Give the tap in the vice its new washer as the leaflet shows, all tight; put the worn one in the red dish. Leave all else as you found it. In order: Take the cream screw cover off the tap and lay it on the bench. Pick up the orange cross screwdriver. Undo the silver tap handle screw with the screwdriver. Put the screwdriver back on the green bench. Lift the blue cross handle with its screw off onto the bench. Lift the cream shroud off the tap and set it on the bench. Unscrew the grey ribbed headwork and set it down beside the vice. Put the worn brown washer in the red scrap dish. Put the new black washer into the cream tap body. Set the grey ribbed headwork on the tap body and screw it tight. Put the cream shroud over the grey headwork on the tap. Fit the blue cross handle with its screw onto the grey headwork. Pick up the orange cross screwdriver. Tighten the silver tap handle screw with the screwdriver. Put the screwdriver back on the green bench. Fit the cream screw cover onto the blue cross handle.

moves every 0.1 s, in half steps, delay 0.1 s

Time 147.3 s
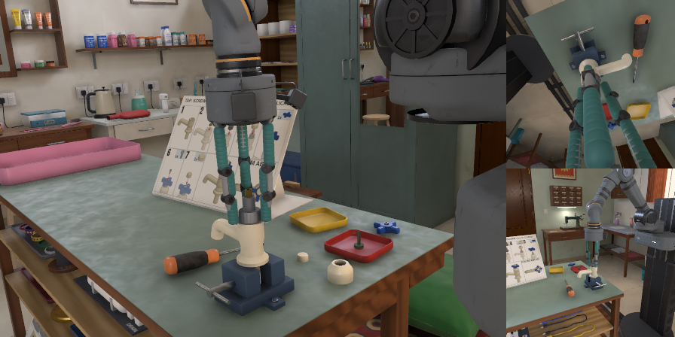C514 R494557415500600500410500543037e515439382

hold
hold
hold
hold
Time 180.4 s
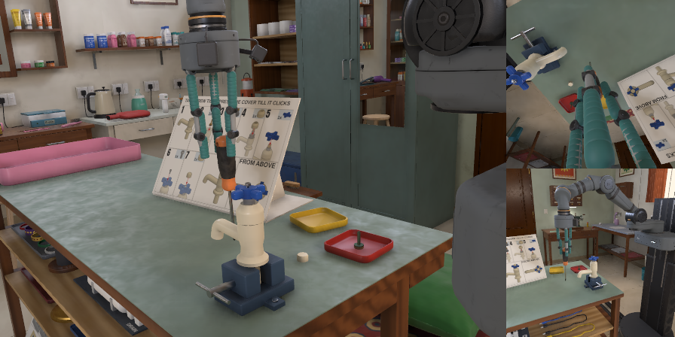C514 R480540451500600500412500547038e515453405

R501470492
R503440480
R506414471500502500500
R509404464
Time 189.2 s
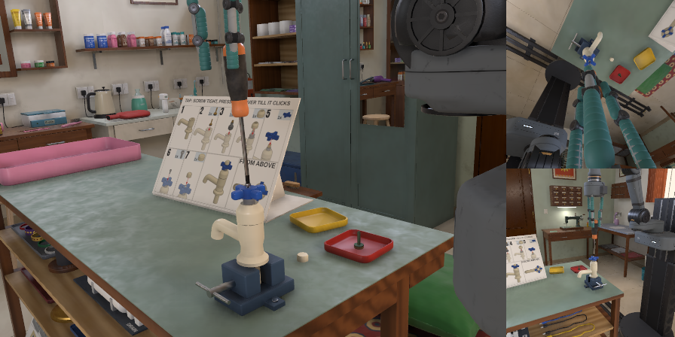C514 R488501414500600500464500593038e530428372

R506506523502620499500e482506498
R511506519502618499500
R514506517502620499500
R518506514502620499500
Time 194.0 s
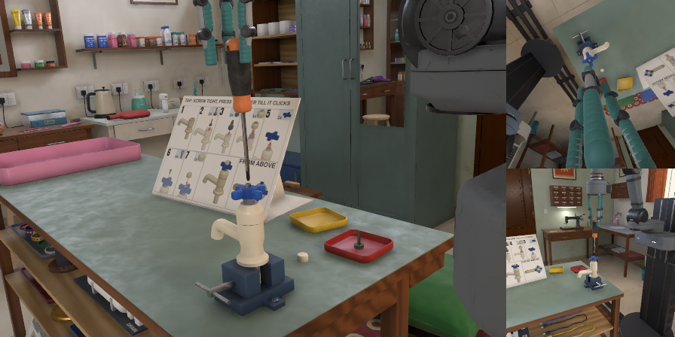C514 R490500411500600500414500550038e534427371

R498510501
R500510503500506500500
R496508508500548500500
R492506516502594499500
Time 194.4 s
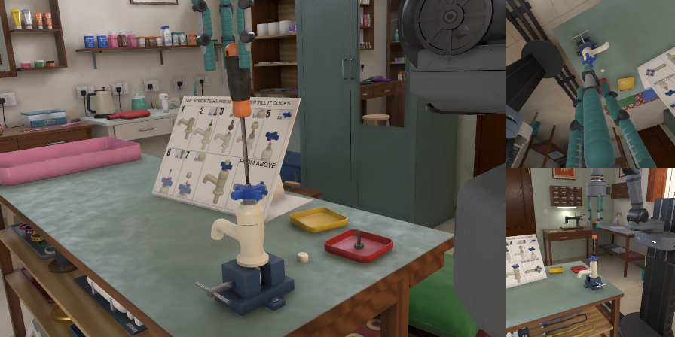C514 R490502411500600500417500555038e533427371

R492508520502616499500
R496508522500618500500
R502506523500618500500
R506506523500620500500
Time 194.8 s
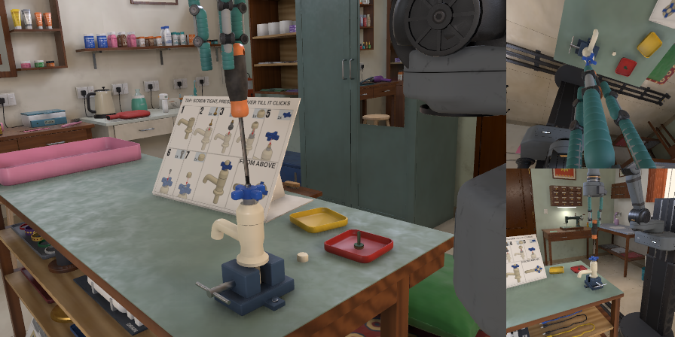C514 R489502415500600500485500599038e529428372

R511506519502620499500
R513506515502620499500
R517506513502620499500
R519506509502618499500
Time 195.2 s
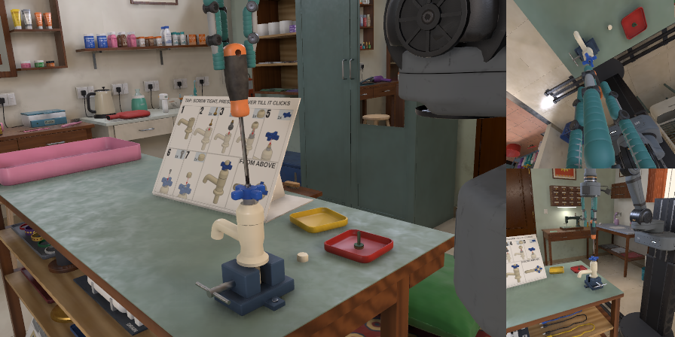C514 R491502419500600500568500573038e527429373

R521506505502618499500
R520506500502618499500
R519506496502620499500
R519506492500620497500
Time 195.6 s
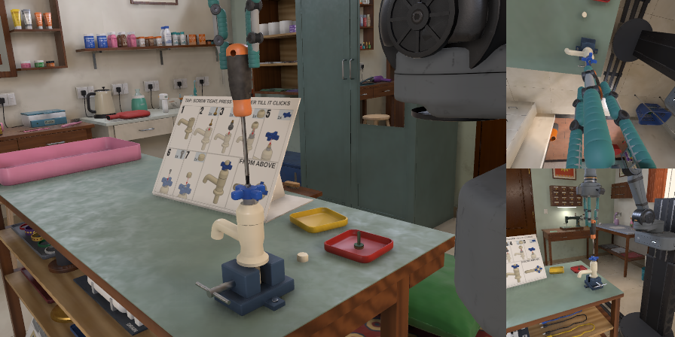C514 R496502419499600500600501494038e528429371

R515506487500620497500e492500471
R511506485500618497500
R508506480500618497500
R503508480500620497500
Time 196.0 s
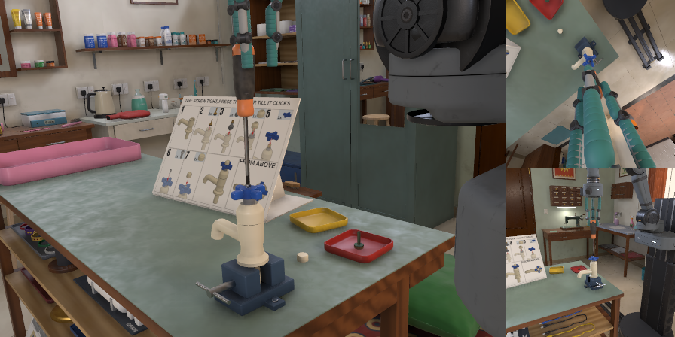C514 R499502416499600500558500419038e527428366

R498508480500620497500
R493508480500620497500
R490508483500620497500
R488506487499612498500
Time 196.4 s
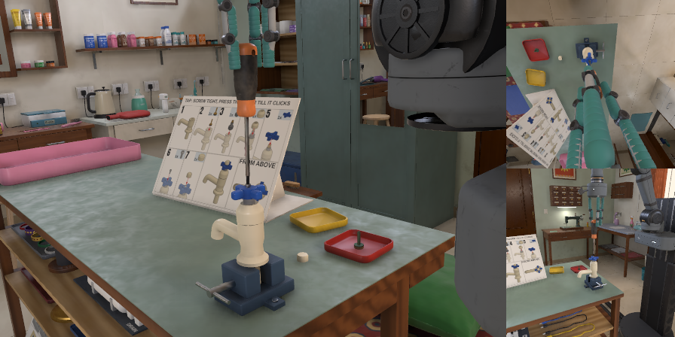C514 R498502412500600500473500404038e526428360

R493500493499570498500
R499494498500518500500
R507490507500456500500
R512488513500406500500
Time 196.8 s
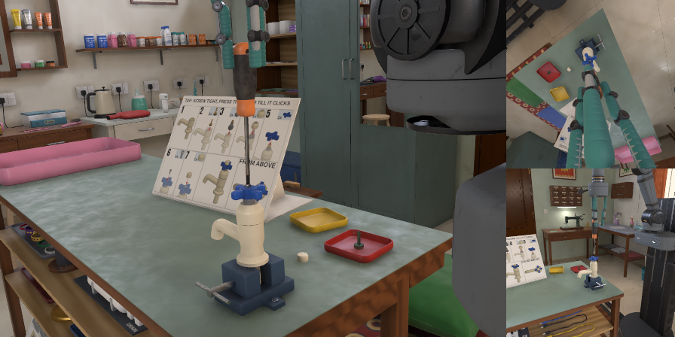C514 R497501411500600500441500419038e525429358

R511494519498386501500
R508500521498384501500
R502500520498382501500
R497500520500382500500
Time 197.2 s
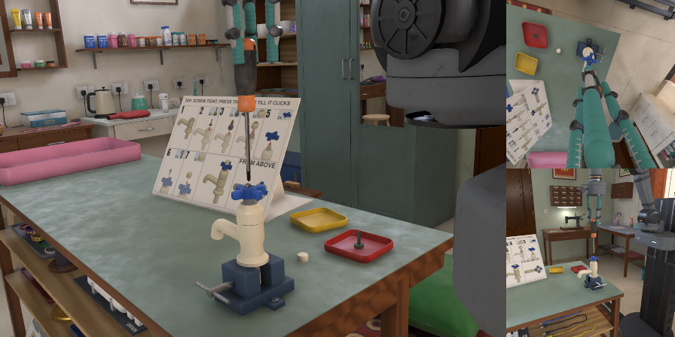C514 R499500415500600500521500402038e527428362

R492500520501382502500
R490500520500382503500
R486500515498382501500
R484500512498384501500
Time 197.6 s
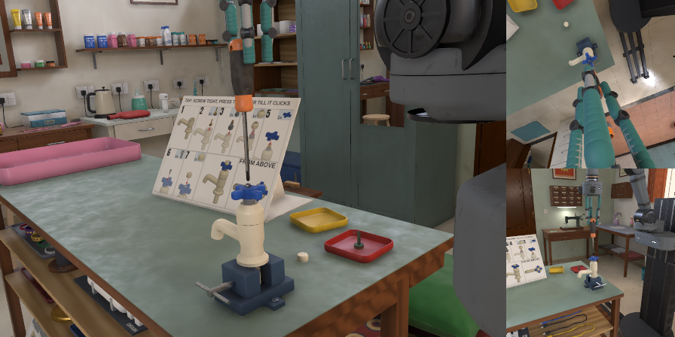C514 R497500419500600500590500455038e528428368

R480500507498384501500
R478500503500382503500
R479500498501382502500e495502506
R480500492500382500500
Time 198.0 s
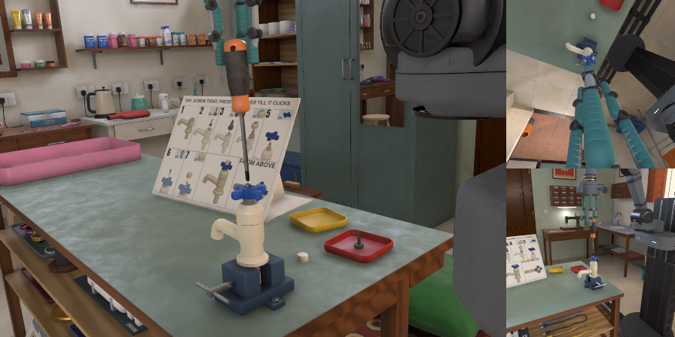C514 R493500420500600500591500541038e528429372

R481498487500382500500
R485500486498382501500
R491500484498382501500
R493500480497384500500
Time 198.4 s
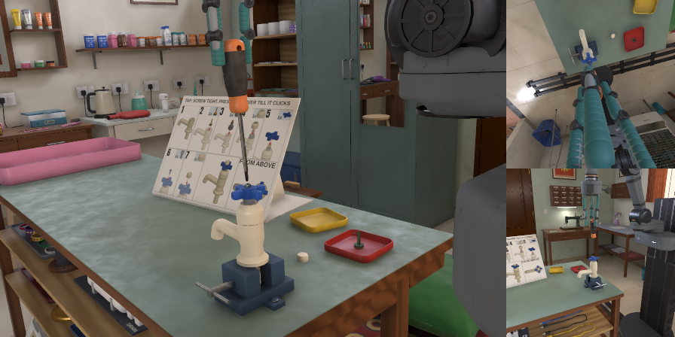C514 R489500417500600501526499597038e528429373

R497500478497384500500
R501500477497382500500
R508500480498382501500
R510498483498390501500
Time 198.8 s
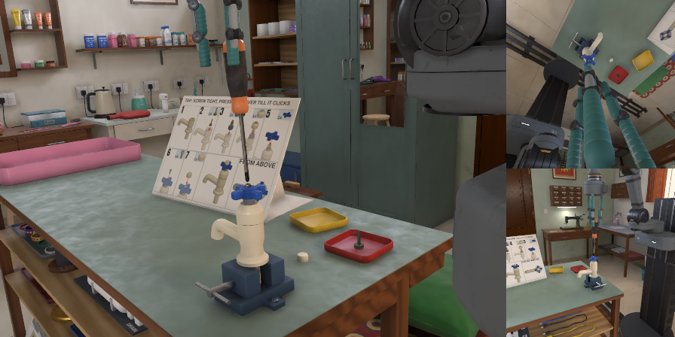C514 R489500413500600500441500581038e531428372

R506498488498432501500
R502500496499476498500
R500502500499496498500
hold
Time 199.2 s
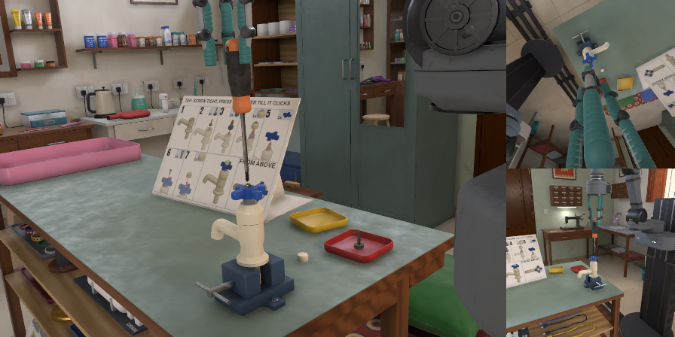C514 R490500411500600500414500550038e534427372

hold
R503502500
R500506500
R500510500
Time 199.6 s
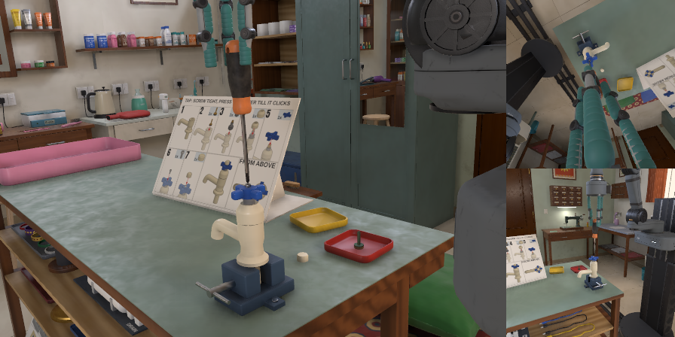C514 R490501411500600499413500550038e534427372

R500510503502508499500
R496508508500548500500
R492508516500592500500
R492506520500616500500
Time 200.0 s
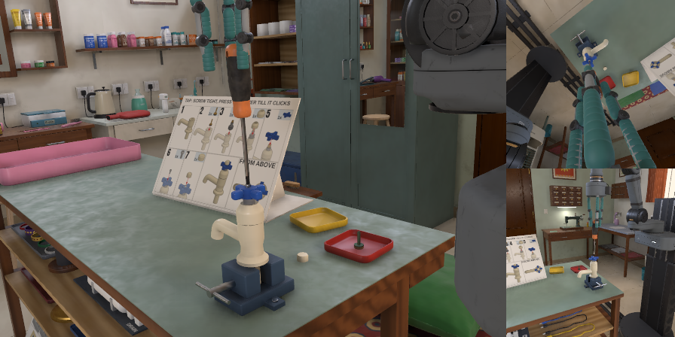C514 R489502412500600500428500569038e533427372

R495506521502620499500e476504497
R500506520502618499500e479504495
R504506519502618499500
R510506517502618499500
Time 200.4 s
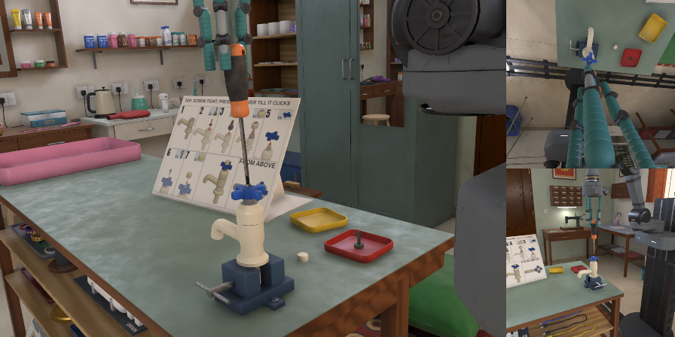C514 R489502416500600500508500600038e529428373

R514506517503620500500
R517506513502620499500
R517506510502620499500
R518506504502620499500
